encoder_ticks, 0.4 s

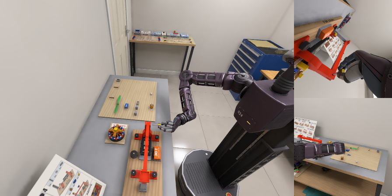R joints 73 46 -112 120 -45 -66 30, 542 -88 1002, 96 -27 2, 27 96 9, 6, tips 13 29 104, 20 45 105, 5 50 105, -8 37 47, -19 35 42. Torso joints 683. Base. Camera 728 346 1614, -17 -73 -66, -98 19 4
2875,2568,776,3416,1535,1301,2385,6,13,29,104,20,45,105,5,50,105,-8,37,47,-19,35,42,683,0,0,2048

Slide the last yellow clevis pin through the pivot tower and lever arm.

2878,2565,780,3399,1536,1314,2393,0,12,39,100,19,42,104,5,42,102,-8,36,47,-18,34,43,683,0,0,2048
